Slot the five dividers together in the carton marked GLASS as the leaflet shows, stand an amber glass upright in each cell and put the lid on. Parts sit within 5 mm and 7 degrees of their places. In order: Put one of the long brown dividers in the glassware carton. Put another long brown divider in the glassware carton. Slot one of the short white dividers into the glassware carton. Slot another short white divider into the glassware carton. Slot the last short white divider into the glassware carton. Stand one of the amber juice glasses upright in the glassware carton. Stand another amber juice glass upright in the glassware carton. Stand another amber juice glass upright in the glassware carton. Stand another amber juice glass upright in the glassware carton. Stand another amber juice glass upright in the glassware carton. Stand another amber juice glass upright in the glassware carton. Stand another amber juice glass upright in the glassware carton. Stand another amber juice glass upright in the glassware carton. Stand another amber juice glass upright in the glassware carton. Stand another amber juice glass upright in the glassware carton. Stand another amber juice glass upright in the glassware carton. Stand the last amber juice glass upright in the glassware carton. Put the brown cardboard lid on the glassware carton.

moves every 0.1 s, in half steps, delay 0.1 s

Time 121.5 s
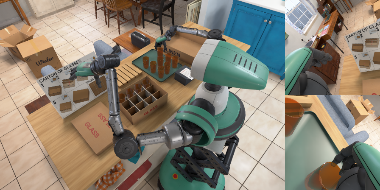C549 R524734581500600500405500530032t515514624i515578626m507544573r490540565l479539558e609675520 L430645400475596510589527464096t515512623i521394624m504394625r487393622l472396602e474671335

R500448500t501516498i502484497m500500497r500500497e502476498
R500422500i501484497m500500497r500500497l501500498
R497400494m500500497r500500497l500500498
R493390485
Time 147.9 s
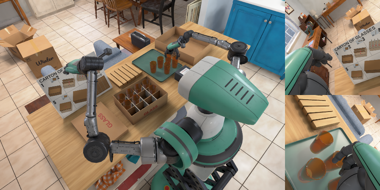C549 R542719535500600500405500530044t515506624i515587626m507543574r490541566l478539559e629669475 L421645406479596516577527442096t515512623i521394624m504394625r487393622l472396602e446671332

R492512497
R476530494e484496505
R465548489
R465554489
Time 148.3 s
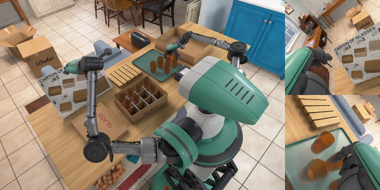C549 R540722534500600500405500530044t515506624i515587626m507543574r490541566l478539559e627669475 L421645406479596516577527442096t515512623i521394624m504394625r487393622l472396602e446671332

R477556492t500505500i500496500
R488546497500500500500
R498532500i500496500
Rt500504500i500496500
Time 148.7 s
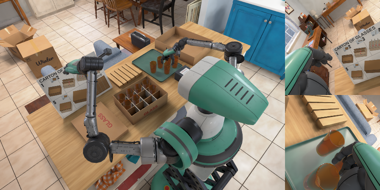C549 R535733532500600500405500530040t515509624i515584626m507543574r490541566l478539559e624671477 L421645406479596516577527442096t515512623i521394624m504394625r487393622l472396602e446671332

Rt500504500i500496500
R500498498i500496500
Rt500503500i500495500
Rt500499500i500498500
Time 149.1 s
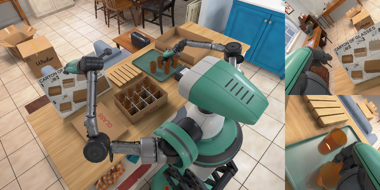C549 R535734532500600500405500530034t515513624i515580626m507543574r490541566l478539559e623672477 L421645406479596516577527442096t515512623i521394624m504394625r487393622l472396602e446671332

Rt500504500i500495500m500500499
R500496500t501511499i501490499m500500497r500500497l501500497
R500484500t501516498i501486498
R500466500m500500497r500500497
R500440500t501516498i502484497m500500497r500500497l501500498
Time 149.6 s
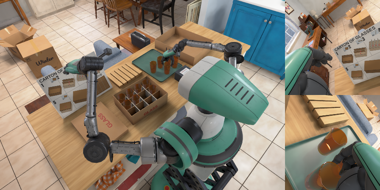C549 R535734532500600500405500530031t515514624i515578626m507543572r490541563l479539557e624671477 L421645406479596516577527442096t515512623i521394624m504394625r487393622l472396602e446671332

R500418498i502484497m500500497l501500498e503474494
R497398494m500500497r500500497l500500498e503470494
R493396483m500500497l500500498e501466494
R486416453500496500500m500500497r500501497l500500498
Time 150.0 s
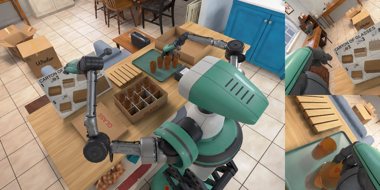C549 R535719532500600500405500530031t515514624i516577626m507544568r490540561l479539555e625667476 L421645406479596516577527442096t515512623i521394624m504394625r487393622l472396602e447671332

R479444422500494500500
R474472399498492498500m500500497r500501498l500501498
R471488391498492500500
R469498389498492500500
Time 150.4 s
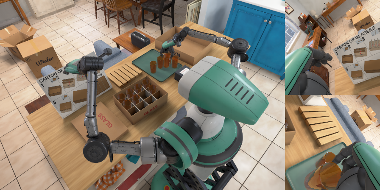C549 R531706518500600500404500527031t515514624i516577626m507544565r490541558l479540552e628664474 L421645406479596516577527442096t515512623i521394624m504394625r487393622l472396602e446671332

R469500389500492500500m500501499r500501499l500501499e511492493
R469498391500492500500
R469498389500492500500
R471498389498492500500
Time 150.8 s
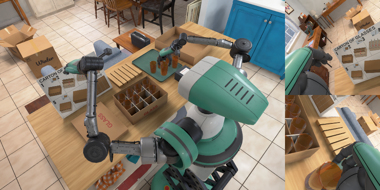C549 R525706496500600501402500522031t515514624i516577626m507544563r490542557l478541551e631663472 L421645406479596516577527442096t515512623i521394624m504394625r487393622l472396602e446672332

R471498389498492500500
R471498391498492500500e478474502
R471498393498492500500e472466502
R472498403500494500500
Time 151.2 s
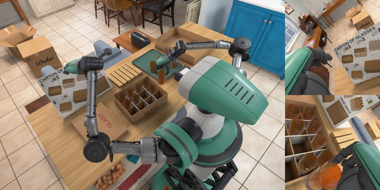C549 R519706474500600500401500516031t515514624i516577626m507545563r490542556l478541551e628660473 L421645406479596516577527442096t515512623i521394624m504394625r487393622l472396602e446671332

R477498420500494500500
R488500451
hold
hold
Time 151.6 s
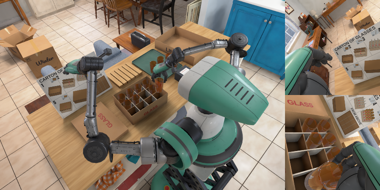C549 R515706458501600500401501512032t515514624i516577626m507545563r490542556l478541551e622655473 L421645406479596516577527442096t515512623i521394624m504394625r487393622l472396602e446671332

hold
hold
R500528500
R500562498
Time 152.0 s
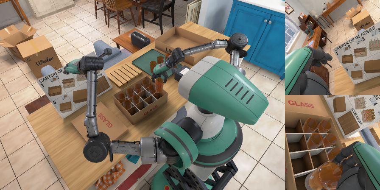C549 R515706458500600500401501512032t515514624i516577626m507545563r490542556l478541551e622655473 L421645406479596516577527442096t515512623i521394624m504394625r487393622l472396602e446671332

R502588498
R502592500e487520509
R502586500
R500572498
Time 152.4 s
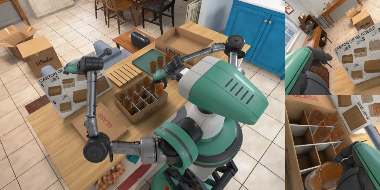C549 R515722458501600500401501512032t515514624i516577625m507545563r490542556l478541551e620659475 L421645406479596516577527442096t515512623i521394624m504394625r487393622l472396602e446671332

R500554498
R500540498t501512499i501489499e497532510
R502522500t500504500i500496500e501528506
R502510500t500499500i500501500e502510502
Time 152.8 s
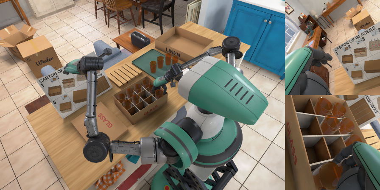C549 R515734457501600500401501512032t515514624i516577626m507545563r490542556l478541551e618664477 L421645406479596516577527442096t515512623i521394624m504394625r487393622l472396602e446671332

Rt500499500i500501500e502498500
Rt500498500i500502500
Rt500498500i500502500
Rt500497500i500503500
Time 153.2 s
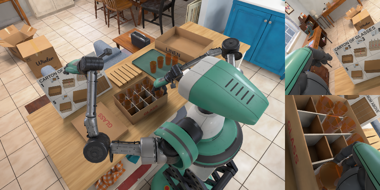C549 R515735457500600500401500512035t515512625i515580626m507545563r490542556l478541551e618665477 L421645406479596516577527442096t515512623i521394624m504394625r487393622l472396602e446671332

hold
R502486500t500497500i500501500
R502464500
R499438510500502502500t500494500i500506500m500499505r500499504l501498502
R500422524t500496500m500499506l501498505
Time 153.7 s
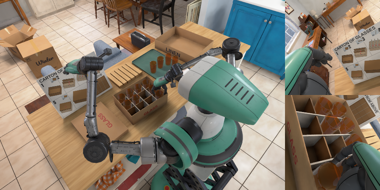C549 R515732458500600500401500513039t515509625i515582626m507545563r490542556l478541551e619664477 L421645406479596516577527442096t515512623i521394624m504394625r487393622l472396602e446671332

R500430552500506500500t500498500m500500506r500497504l500499504
R499458584500510498500m500500506r500499505l500500503
R499486604500512498500m500500505l500500502e506502499
R500498612500512500500r500501503e500504500
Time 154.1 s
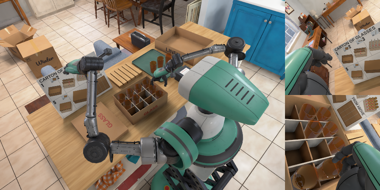C549 R515720467500600500401500517045t515505625i515588626m507544570r490540562l478539556e623663475 L421645406479596516577527442096t515512623i521394624m504394625r487393622l472396602e446671332

R500500612500512500500m500500502r500500502l500500502e498504502
R500500612500512500500e494504503
R502500613502512500500l500500502e483506507
R502502613502512500500e481504506
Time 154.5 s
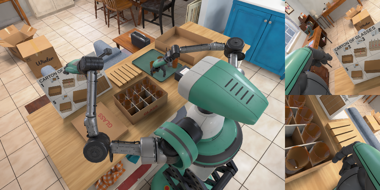C549 R515719490500600499403501525045t515506625i515588626m507543574r490540565l478539558e622663476 L421645406479596516577527442096t515512623i521394624m504394625r487393622l472396602e446671332

R500500612502512500500e475504508
R500502612502512500500e467504509
R498498612502514500500e463504509
R500500612502514500500e455506510
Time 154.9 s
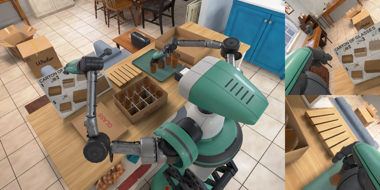C549 R515720513500600499405501533045t515506625i515588626m507543574r490540565l478539559e617664477 L421645406479596516577527442096t515512623i521394624m504394625r487393622l472396602e446671332

R501500604502512500500e451508510
R500500590502510500500
R501500564502508500500
R499498532
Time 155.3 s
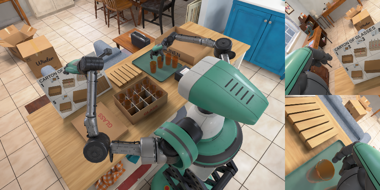C549 R515720534501600499408501540045t515506625i515588626m507543574r490540565l478539559e607666479 L421645406479596516577527442096t515512623i521394624m504394625r487393622l472396602e446672332

hold
hold
R500498498
R498502500
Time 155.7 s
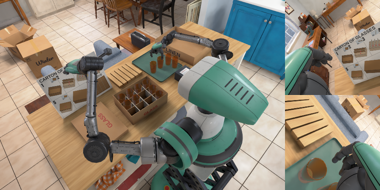C549 R515720538500600500409500542045t515506625i515588626m507543574r490540565l478539559e605667480 L421645406479596516577527442096t515512623i521394624m504394625r487393622l472396602e446671332

R484520499
R470540495
R464552493
R470554495t500501500i500499500
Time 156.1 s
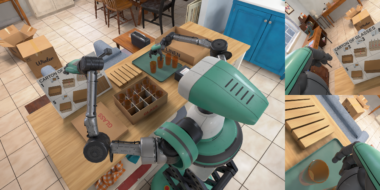C549 R512724537500600500409500542045t515506625i515588626m507543574r490540565l478539559e602668480 L421645406479596516577527442096t515512623i521394624m504394625r487393622l472396602e446672332

R482548496t500503500i500497500
R494540497e490510501
R500522500t500503500i500497500
Rt500503500i500496500
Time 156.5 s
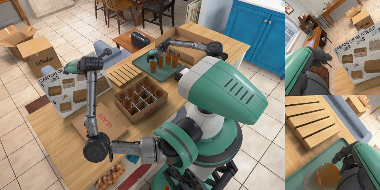C549 R508734537501600500409501542042t515508625i515586626m507543574r490540565l478539559e598672480 L421645406479596516577527442096t515512623i521394624m504394625r487393622l472396602e446671332

Rt500503500i500496500
Rt500503500i500496500
Rt500503500i500496500
Rt500503500i500495500
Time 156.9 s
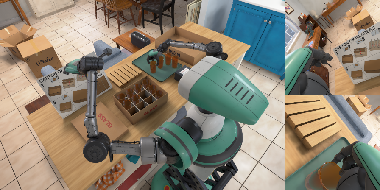C549 R508735537500600500409500542035t515511625i515580626m507543574r490540565l478539559e598672480 L421645406479596516577527442096t515512623i521394624m504394625r487393622l472396602e446671332

Rt500499500i500500499
Rt500505499i500495499m500500499
R500490500t501511499i501490499m500500497r500500498l501500498
R500476500t501515498i501486498r500500497
R500452500m500500497l501501497
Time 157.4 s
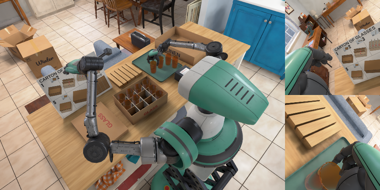C549 R508734537500600500409500542033t515513624i515578625m507543572r491540564l479539558e598672480 L421645406479596516577527442096t515512623i521394624m504394625r487393622l472396602e446671332

R500428498t500515498i501484498m500500497r500500497
R500406496m500500497r500500497l500500498
R497392490m500500497l500500498e504458494
R493404467m500500497r500500497l500500498e509454491
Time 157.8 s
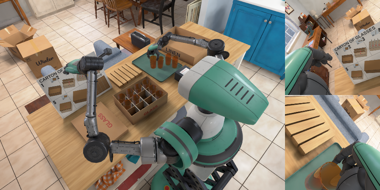C549 R508719537500600500409500542032t515513624i515578625m507544568r491540561l479540555e599667480 L421645406479596516577527442096t515512623i521394624m504394625r487393622l472396602e446671332

R484432432500498500500e519458492
R478464406m500500497r499501497l500501498e529468490
R475482393498498500500e527472490
R475496390498498500500e515478493
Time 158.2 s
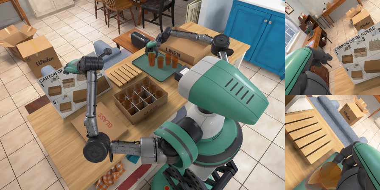C549 R504706522500600501409499541032t515513624i515578625m507544565r490540558l479541553e603659478 L421645406479596516577527442096t515512623i521394624m504394625r487393622l472396602e446671332

R473496387m500501498r500501499l500501498e509478493
R471498387500498500500e501476492
R473498387e495476492
R473498387498496500500r500502499e487474491
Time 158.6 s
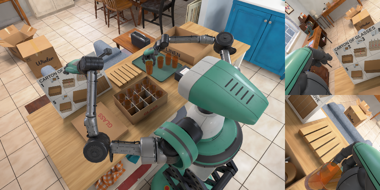C549 R499706500500600501409500540033t515513624i515578625m507545563r490541556l478542551e605655476 L421645406479596516577527442096t515512623i521394624m504394625r487393622l472396602e446671332

R475500388
R473498389
R473498389500498500500
R475498395e463470485
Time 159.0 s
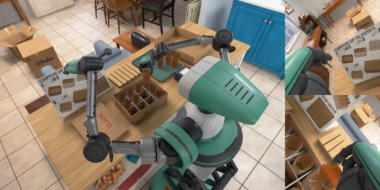C549 R494706477500600500408500539033t515513624i515578625m507545563r490543556l478542550e602649474 L421645406479596516577527442096t515512623i521394624m504394625r487393622l472396602e446671332

R478498408
R486498435
R493498467498498500500
hold
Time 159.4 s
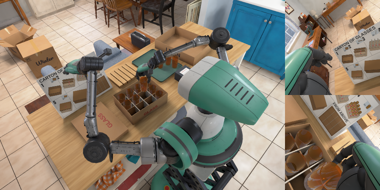C549 R490706461500600500408500539033t515513624i515578625m507545563r490543556l478542550e595644472 L421645406479596516577527442096t515512623i521394624m504394625r487393622l472396602e446671332

hold
hold
R500530498
R500564496
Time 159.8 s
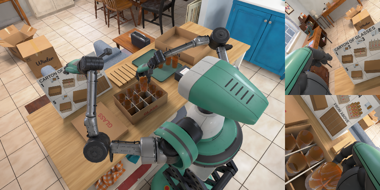C549 R490706461500600500407500538033t515513624i515578625m507545563r490543556l478542550e595644472 L421645406479596516577527442096t515512623i521394624m504394625r487393622l472396602e446671332

R500590496e477522508
R500590498
R502584500
R502574498
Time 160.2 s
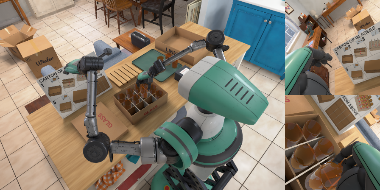C549 R490724460500600499407500538033t515513624i515578625m507545563r490543556l478542550e591649473 L421645406479596516577527442096t515512623i521394624m504394625r487393622l472396602e446671332

R502556498
R502542498t500511499i502488498e486514503
R502522500t500504500i501496500
R502510500t500499500i500501500
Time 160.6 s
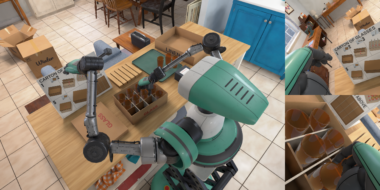C549 R490735460500600499407500538033t515513624i515578625m507545563r490543556l478542550e588654475 L421645406479596516577527442096t515512623i521394624m504394625r487393622l472396602e446671332

Rt500499500i499502500
Rt500499500i499502500
R500500500t501498500i500502500
Rt500498500i500502500
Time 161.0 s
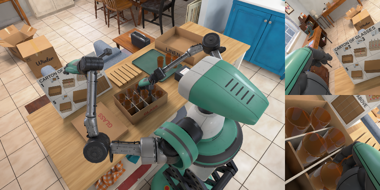C549 R490736460500600499407500538036t515511624i515580626m507545563r490543556l478542550e588654475 L421645406479596516577527442096t515512623i521394624m504394625r487393622l472396602e446671332

hold
R502486500t500501500i500502500m500499505r500498504l500498504
R500464500t500501500m500498507l500499503
R503440506t500496500i500506500m500499509r500498507l501498505
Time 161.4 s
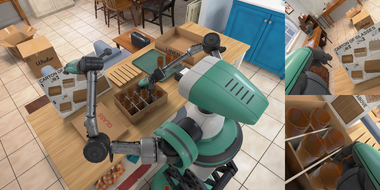C549 R490734460500600499407500538038t515510624i515582626m507544565r490542558l478541553e588654475 L421645406479596516577527442096t515512623i521394624m504394625r487393622l472396602e446671332

R508422519
R519428542500502500500m500501504r500500504l500500502
R530454571500504500500r500500502l500500502e552494500
R542484592500506498500r500500502e556508505
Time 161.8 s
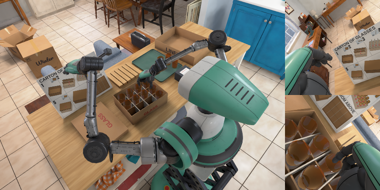C549 R493721466500600500408500539044t515506624i515588626m507543573r490541564l478540556e595650475 L421645406479596516577527442096t515512623i521394624m504394625r487393622l472396602e446671332

R546496600500506498500r500500502l500500502e556518507
R544498600500506500500l500500502e553534511
R544500598500506500500e549540510
R546500598500506500500
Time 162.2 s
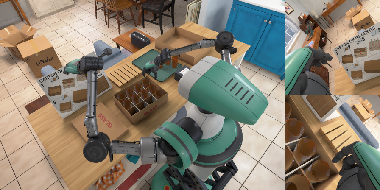C549 R501719486500600500409500542045t515505624i515588626m507544574r490541566l478539559e606653476 L421645406479596516577527442096t515512623i521394624m504394625r487393622l472396602e446671332

R546500600500506500500
R546502600502506500500
R544500600502506500500
R544498598e512512501
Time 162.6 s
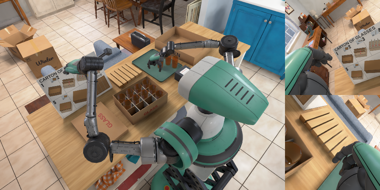C549 R511720506500600500411500546045t515505624i515588626m507544574r490541566l478539559e614660477 L421645406479596516577527442096t515512623i521394624m504394625r487393622l472396602e446671332

R546498598500506498500
R546500598
R546500598500506500500
R544500600502506500500
